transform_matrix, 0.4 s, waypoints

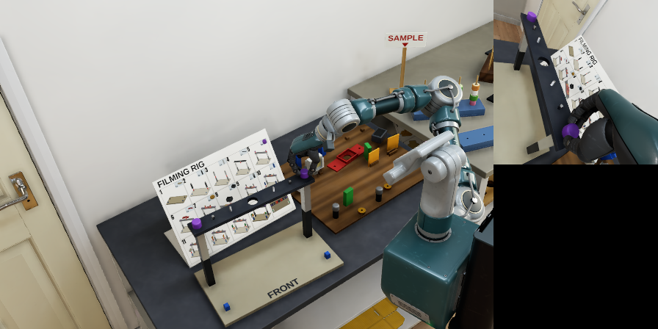R 478 -61 1054, 2 2 -100, 90 43 2, 17, tips 16 29 124, 23 61 125, 6 62 125, -10 43 56, -22 42 51. Base. Camera -286 852 2085, 57 -52 -64, -73 -67 -11
matrix: -0.426 0.905 0.016 0.478 0.905 0.425 0.024 -0.061 0.014 0.025 -1.000 1.054; gripper: 0.017; thumb: 0.016 0.029 0.124; index: 0.023 0.061 0.125; middle: 0.006 0.062 0.125; ring: -0.010 0.043 0.056; little: -0.022 0.042 0.051
base: 0.000 0.000 0.000

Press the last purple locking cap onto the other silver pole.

matrix: -0.426 0.905 0.017 0.477 0.905 0.425 0.024 -0.061 0.014 0.025 -1.000 1.051; gripper: 0.002; thumb: 0.019 0.060 0.111; index: 0.021 0.045 0.119; middle: 0.005 0.048 0.118; little: -0.021 0.042 0.051
